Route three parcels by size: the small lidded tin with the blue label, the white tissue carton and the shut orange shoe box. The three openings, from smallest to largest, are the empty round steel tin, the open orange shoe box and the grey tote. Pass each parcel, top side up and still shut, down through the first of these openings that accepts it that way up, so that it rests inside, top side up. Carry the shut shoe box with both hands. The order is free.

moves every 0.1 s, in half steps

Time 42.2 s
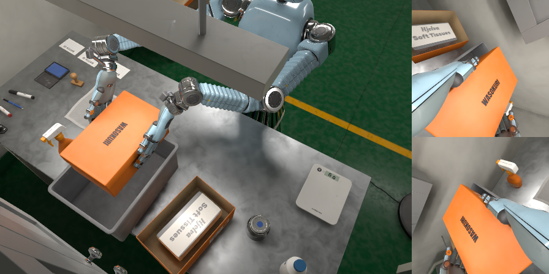C558 R419713405564512424443574464054t557640561i529705587m505718592r480706588l455675577e453710507 L437713392406512533515427566054t557360561i529296587m505282592r480294588l456325577e551708421

R476500416495494497500l500498503 L465498440503494505500m500501501
R490498444495496497500 L478496464m499500500
Rl500498503 L489496493m500501500
Lm500501501r500504507
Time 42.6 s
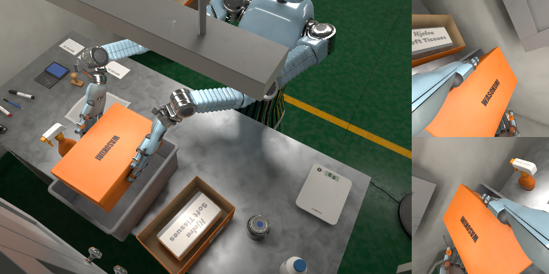C558 R414714392567512427445574461054t557640561i529705587m505718592r481706588l455675577e457702492 L432714379405511530512427567054t557360561i529296587m504282592r480294588l455325577e546698425

R509496496 Ll500501501
Lm500501502
Lm500501501
Lm500500501r500504506
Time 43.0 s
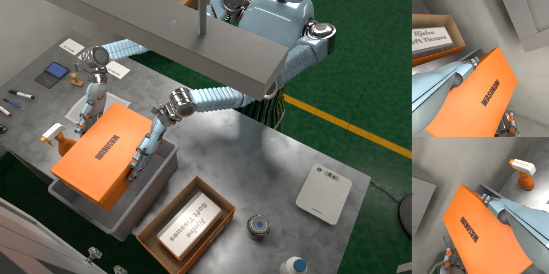C558 R414714392566512426444574462054t557640561i529705587m505718592r481706588l455675577e457702493 L432714379405512529512427567054t557360561i529296587m504283592r480294588l455325577e546698425

R509498496 L494498509m500500501l501501502
R510508494e502518492 L494508509e495518503
R510526494r500497505l500498503e503540488 L494524509r500504506e493542503
R510542494e502556490 L494542509e493558503
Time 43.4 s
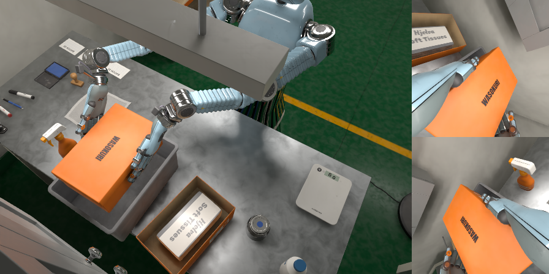C558 R414716392566512426444574462054t557640561i529705587m505718592r481706588l455675577e457706492 L432716380405512529512427567054t557360561i529296587m505282592r480294588l456325577e545702426

R508542494e502554492 L492542506e494556501
R509536496r500498505e499550494 L494534509505502505500e494552501
R511530496e499546494 L496530509l499501501e494550499
R510528494497498495500e499544494 L494526509e494548499
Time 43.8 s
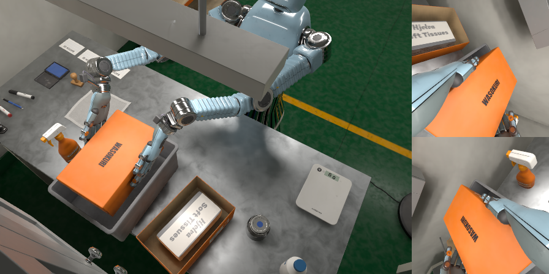C558 R414725392566512426444574462054t557640561i529705587m505718592r480706588l455675577e457717491 L432726379405512529512426567054t557360561i529296587m504282592r480294588l456325577e544713425

R510530494r501496506e497548493 L494528509e494552499
R509534496r502495507e497554493 L494532509m500501500l500501502e494558499
R509532496r502496506e497554493 L494532509e494558501
R511532496r501498503e497556493 L494532509e491560502
